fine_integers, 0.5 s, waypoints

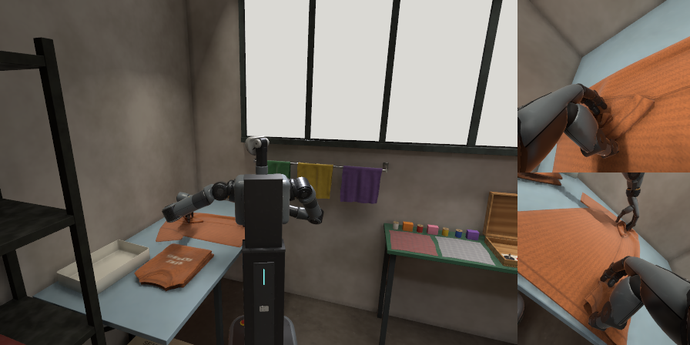R 398 70 829, -1 0 -100, 31 95 0, 63, tips 16 7 123, 27 86 125, 6 87 124, -16 87 121. L 508 501 838, 0 0 -100, -100 -4 0, 63, tips 16 -7 124, 27 -86 125, 6 -87 125, -16 -87 121. Base. Camera -1417 60 1680, 97 -3 -26, -3 -100 -1
39754,6988,82922,-4988,-30959,38,6306,1636,722,12338,2718,8649,12462,560,8708,12425,-1621,8723,12077,50789,50051,83766,-22608,21757,-21,6332,1621,-692,12361,2718,-8650,12487,560,-8699,12486,-1618,-8711,12143,0,0,0

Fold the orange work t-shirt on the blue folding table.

39944,7010,82582,-5103,-30949,47,6069,1636,922,12338,2718,8449,12462,560,8408,12425,-1621,8423,12077,50779,49991,83194,-22600,21750,-33,6097,1721,-892,12361,2717,-8450,12487,560,-8399,12485,-1618,-8511,12143,-2,1,1
